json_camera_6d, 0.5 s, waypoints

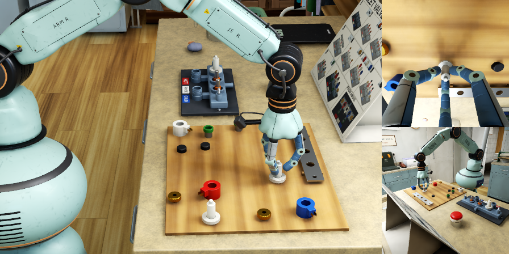R 198 87 1417, 2 87 50, 48 -45 75, 20, tips 0 -19 146, 15 9 147, -16 9 147. Base. Camera 1697, -2 -87 -50
{"arm": {"position": [0.198, 0.087, 1.417], "rotation": [-0.875, -0.229, 0.427, 0.485, -0.446, 0.753], "gripper": 0.020, "thumb": [0.000, -0.019, 0.146], "index": [0.015, 0.009, 0.147], "middle": [-0.016, 0.009, 0.147]}, "base": [0.000, 0.000, 0.000]}

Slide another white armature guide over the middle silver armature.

{"arm": {"position": [0.198, 0.086, 1.416], "rotation": [-0.875, -0.229, 0.427, 0.485, -0.446, 0.752], "gripper": 0.000, "thumb": [0.000, -0.009, 0.143], "index": [0.003, 0.002, 0.141], "middle": [-0.003, 0.001, 0.141]}, "base": [0.000, 0.000, 0.000]}
